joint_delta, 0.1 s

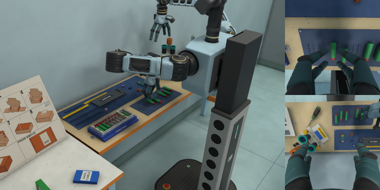R joints 125 35 -103 94 -61 96 147, 456 -132 317, 0 0 -100, 0 100 0, 112, tips 19 -66 131, 19 66 131, -19 66 131, -19 -66 131. L joints 93 37 -109 128 -99 75 2, 328 91 53, 0 1 -100, 1 -100 -1, 21, tips 19 19 131, 19 -19 131, -19 -19 131, -19 19 131. Torso joints 632. Base. Camera -564 1216 901, 56 -66 -51, -75 -66 3

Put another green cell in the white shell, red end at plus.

R500500500500501500500500 L496501495500490487502501t500500500i500500500m500500500r500499500 B500500500
